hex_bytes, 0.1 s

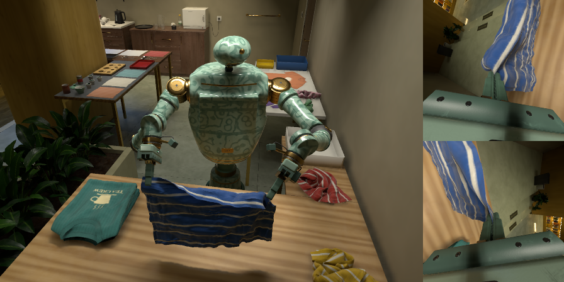R -215 626 774, -3 70 -71, -12 -71 -70, 2. L 189 629 711, -56 62 -54, 11 71 70, 2. Base. Camera 1801, 0 51 86, 100 0 0

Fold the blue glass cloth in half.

7EE7D287B7F97ED801FF27BB82E869800800800F8E800800800
